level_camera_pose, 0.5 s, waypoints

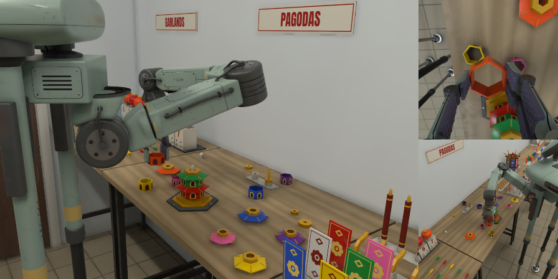R -170 392 1204, 0 100 1, 84 0 54, 50. Base. Camera 507, 0 27 96, 100 -1 0
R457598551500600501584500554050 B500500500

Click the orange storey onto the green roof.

R482587530500600500584500555041
